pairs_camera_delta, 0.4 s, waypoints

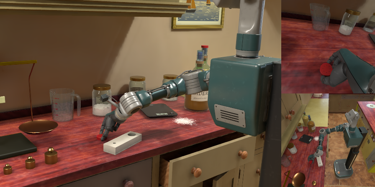R -163 178 1405, -45 88 12, -23 -25 94, 28, tips 16 16 124, 15 75 125, 6 44 74, -10 40 66, -21 39 59. Base. Camera 1452, 3 -97 -24

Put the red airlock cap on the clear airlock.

position x=+1 y=-11 z=-3 rotation rx=+0.2 ry=+0.0 rz=+0.0 grip=-17 thumb thumb_x=+0 thumb_y=+9 thumb_z=-1 index index_x=+1 index_y=-9 index_z=-1 middle middle_x=+0 middle_y=+0 middle_z=-2 ring ring_x=+0 ring_y=+1 ring_z=-2 little little_x=+0 little_y=+0 little_z=+0 | base forward=+0 left=+0 turn_left=+0.0
